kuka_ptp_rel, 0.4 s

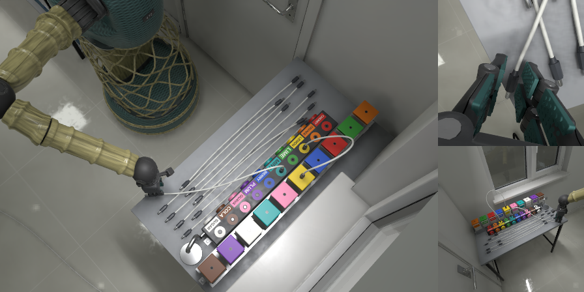R joints 144 49 12 109 113 52 -18, 674 -466 58, 3 -2 -100, 73 -68 4, 22. Torso joints 563. Base. Camera 1115 -548 1630, -23 22 -95, 74 67 -2

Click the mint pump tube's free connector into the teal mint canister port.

PTP_REL {A1 -0.32, A2 -0.68, A3 -1.24, A4 0.83, A5 -3.05, A6 -2.74, A7 2.76}
SET_base({forward -0.2, left 0.0, turn_left -0.05})
